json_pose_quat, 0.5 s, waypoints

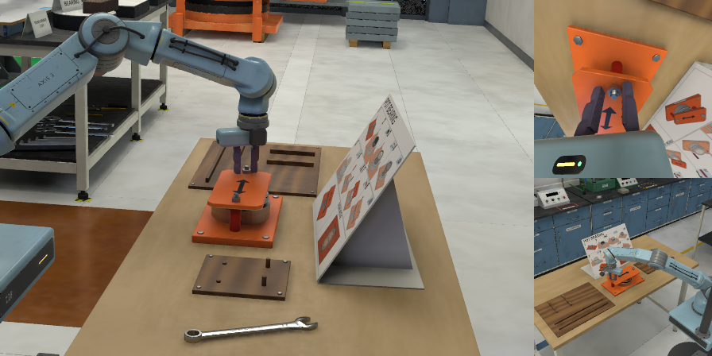R 575 373 83, 1 -1 -100, 90 44 0, 27. Base. Camera 770 -1450 641, -8 95 -30, 99 10 4
{"arm": {"position": [0.575, 0.373, 0.083], "rotation": [0.006, 0.530, 0.848, -0.002], "gripper": 0.027}, "base": [0.000, 0.000, 0.000]}

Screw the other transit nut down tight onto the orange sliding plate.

{"arm": {"position": [0.564, 0.378, 0.083], "rotation": [0.004, 0.001, 1.000, -0.002]}}
